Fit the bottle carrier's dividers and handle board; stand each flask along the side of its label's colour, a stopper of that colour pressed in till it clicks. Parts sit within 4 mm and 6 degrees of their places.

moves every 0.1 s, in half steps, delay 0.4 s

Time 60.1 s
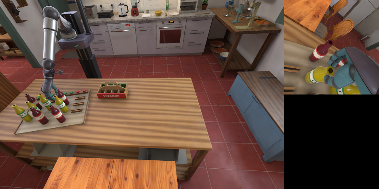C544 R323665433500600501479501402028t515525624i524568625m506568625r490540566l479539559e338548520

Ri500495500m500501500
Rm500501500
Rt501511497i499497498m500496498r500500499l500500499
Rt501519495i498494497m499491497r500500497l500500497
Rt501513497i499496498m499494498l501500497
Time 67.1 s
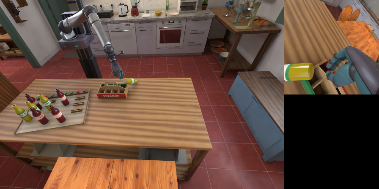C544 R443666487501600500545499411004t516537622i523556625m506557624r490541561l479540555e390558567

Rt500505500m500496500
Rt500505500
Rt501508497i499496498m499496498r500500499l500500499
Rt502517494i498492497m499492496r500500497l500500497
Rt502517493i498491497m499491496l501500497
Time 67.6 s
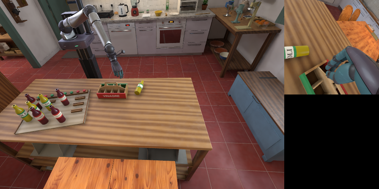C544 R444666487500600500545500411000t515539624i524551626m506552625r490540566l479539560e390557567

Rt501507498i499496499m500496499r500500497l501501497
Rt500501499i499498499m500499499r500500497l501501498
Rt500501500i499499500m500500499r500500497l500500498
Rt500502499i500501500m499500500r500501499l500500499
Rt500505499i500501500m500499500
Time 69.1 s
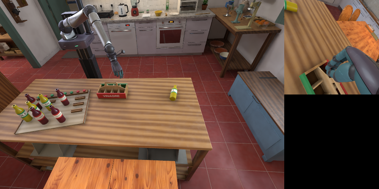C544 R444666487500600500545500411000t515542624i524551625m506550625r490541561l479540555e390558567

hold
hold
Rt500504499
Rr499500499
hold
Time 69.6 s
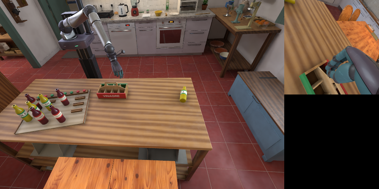C544 R444666487500600500545500411000t515542624i524550625m506550625r490541561l479540555e390558567

hold
hold
hold
hold
hold
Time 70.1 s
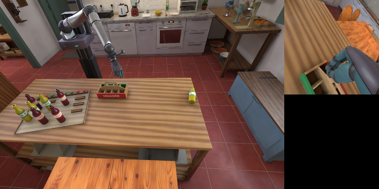C544 R444666487500600500545500411000t515542624i524550625m506550625r490541560l479540555e390558567

hold
hold
hold
hold
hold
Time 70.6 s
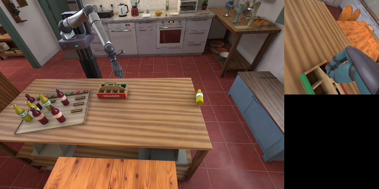C544 R444666487500600500545500411000t515542624i524550625m506550625r490541560l479540555e390558567

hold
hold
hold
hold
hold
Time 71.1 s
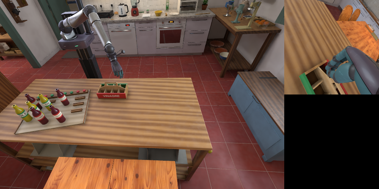C544 R444666487500600500545500411000t515542624i524550625m506550625r490541560l479540555e390558567

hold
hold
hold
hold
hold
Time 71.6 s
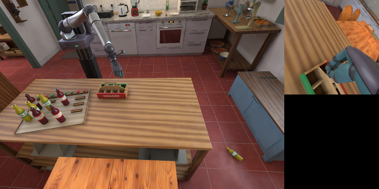C544 R444666487500600500545500411000t515542624i524550625m506550625r490541560l479540555e390558567

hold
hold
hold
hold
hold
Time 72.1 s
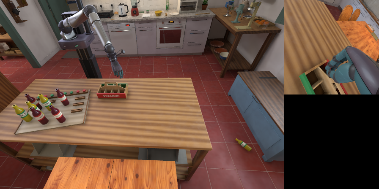C544 R444666487500600500545500411000t515542624i524550625m506550625r490541560l479540555e390558567

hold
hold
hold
R497482503500488500500
R500464503500474500500t500499500i500502500m500503500r500500501l500500501
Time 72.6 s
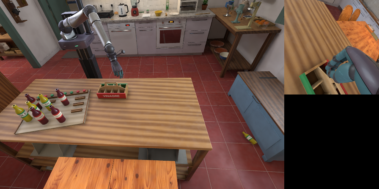C544 R444666487500600500545500411000t515542624i524550625m506550625r490541560l479540555e390558567

R502448504500462500500t500488501i502513501m500514501r500500502l500500502
R503442506500454500500t500479501i502521501m501523501r501498503l500500503
R509440505500450500500t500479500i500520500m500521500r500498503
R511440505500450500500i499514499r500499503
R511442505500450500500l500500501
R513444507501450499500m500502500
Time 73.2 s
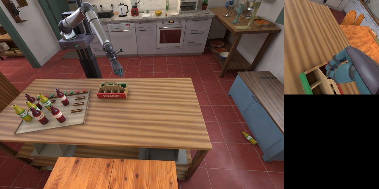C544 R444662487500600500555500417000t515540624i524554626m506554625r490541561l478540556e385551562

R514448508501450499500r500501501
R514450508500450497500l501499501
R516456509499450499500
R517460508500450500500
R519466509500450500500
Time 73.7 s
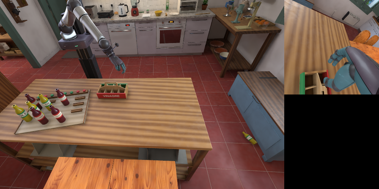C544 R446650488499600500581501442041t515519624i524575625m506575625r490539565l478540558e369542546

R519470509501450499500
R520476511501450499500
R519482509501454499500
R513488507500466500500
R506494505
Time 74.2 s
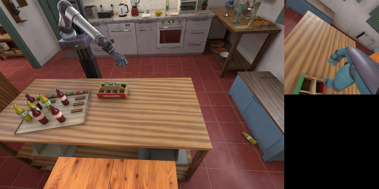C544 R450642489499600500597500475042t515518624i524575625m506575625r490540566l479539559e359543534

hold
hold
R497498503
hold
B498502500
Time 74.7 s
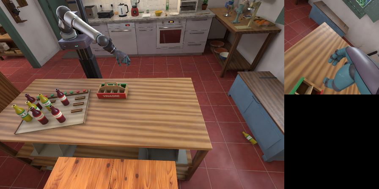C544 R454638490500600500600500503042t515518624i524575625m506575625r490540566l479539559e357550528

B494508500
B487517500
B480525500
R503500506500500500500 B474533500
B469540500
B466545500
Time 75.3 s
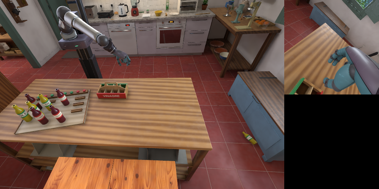C544 R455638491500600500600500504042t515518624i524575625m506575625r490540566l479539559e358550528

B463549500
B461551500
B460552499
B460551499
R496496502 B462549500
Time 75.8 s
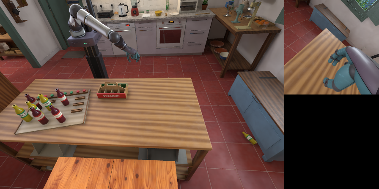C544 R475638505500600500600500504042t515518624i524575625m506575625r490540566l479539559e378551542

B465545500
B469540500
B473534500
B479527500
B485519500
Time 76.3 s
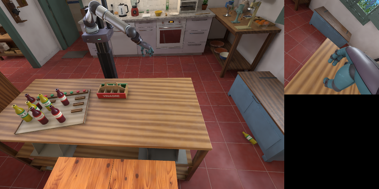C544 R505638524500600500600500503042t515518624i524575625m506575625r490540566l479539559e407551561

B492511500
B498504500
B501505500
B501511500
B500519500
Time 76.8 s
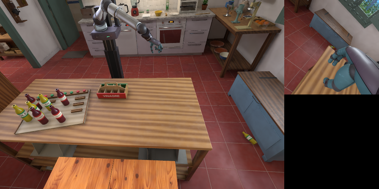C544 R523638537500600500600500503042t515518624i524575625m506575625r490540566l479539559e425550573

B499526500
B499533500
B499538500
B500542500
B500547500
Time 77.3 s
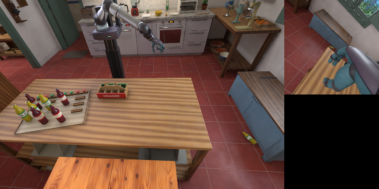C544 R528638536500600500600500503042t515518624i524575625m506575625r490540566l479539559e431551573

B500551500
B500555500
B500557500
B500559500
B500561500
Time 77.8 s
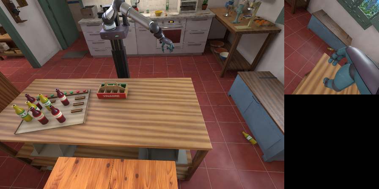C544 R550638535500600500600500503042t515518624i524575625m506575625r490540566l479539559e453551572

B499562500
B499562500
B500561500
B500559500
B500557500
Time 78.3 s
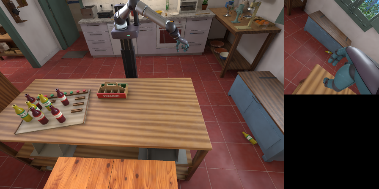C544 R582638533500600500600500503042t515518624i524575625m506575625r490540566l479539559e484551570

B500554500
B500551501
B500546501
B500542500
B500537500
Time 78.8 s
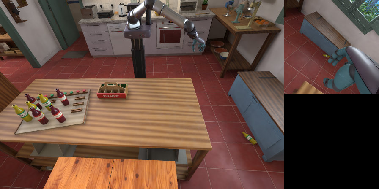C544 R615638531500600500600500503042t515518624i524575625m506575625r490540566l479539559e517550568

B500531500
B500524500
B500518500
B500512500
hold
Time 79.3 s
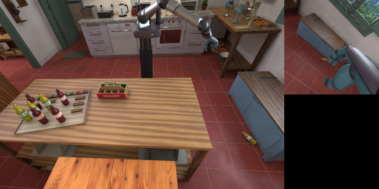C544 R640638529500600500600500504042t515518624i524575625m506575625r490540566l479539559e542550566

hold
hold
hold
hold
hold
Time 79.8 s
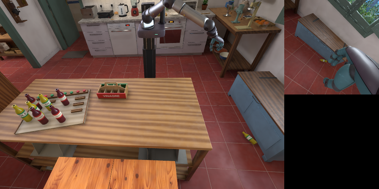C544 R649638529500600500600500504042t515518624i524575625m506575625r490540566l479539559e551550565

B500503500
B501508500
B501515500
B502523500
B503530500
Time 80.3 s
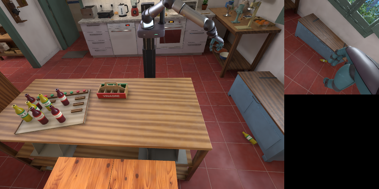C544 R648638529500600500600500504042t515518624i524575625m506575625r490540566l479539559e551551566

B503536500
B503541500
B504545500
B505550501
B505554501
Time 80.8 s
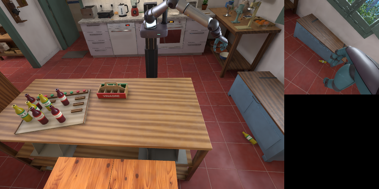C544 R658638527500600500600500504042t515518624i524575625m506575625r490540566l479539559e561551564

B505557500
B505559500
B505561500
B505562501
B505561501
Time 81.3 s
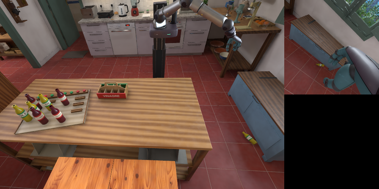C544 R684638523500600500600500504042t515518624i524575625m506575625r490540566l479539559e586551560

B505560500
B505559500
R496496502 B505557500
B505553500
B504549500
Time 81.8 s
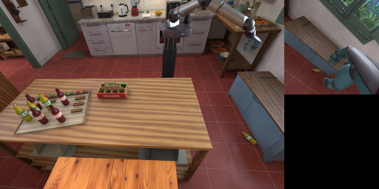C544 R717638519500600500600500504042t515518624i524575625m506575625r490540566l479539559e620551555

B504545501
B503540501
B503534500
B502528500
B502521500
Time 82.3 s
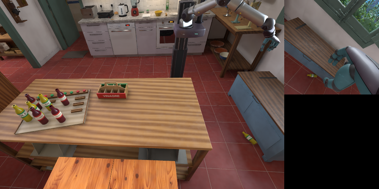C544 R748638514500600500600500504042t515518624i524575625m506575625r490540566l479539559e650550550

B501514500
B501507500
B501504500
B503509500
B507519500
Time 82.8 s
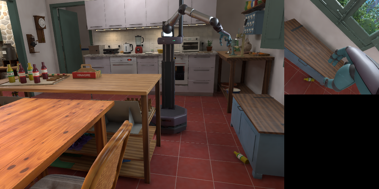C516 R699519733500600500599500488042t515518624i524575625m506575625r490540566l479539559e608431785

B511529500
B515538500
B517545500
B519550500
B520554499
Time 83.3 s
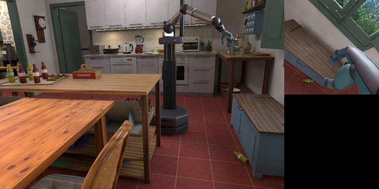C516 R703518731500600500599500488042t515518624i524575625m506575625r490540566l479539559e613432782

B522556499
B522557500
B521556500
B520553500
B518548500
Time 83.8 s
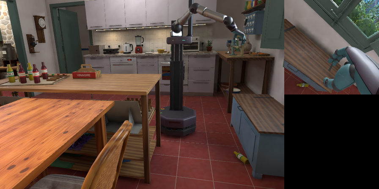C516 R726519715500600500599500488042t515518624i524575625m506575625r490540566l479539559e636432767

B516542500
B513535500
B510526500
B506516500
B503507500
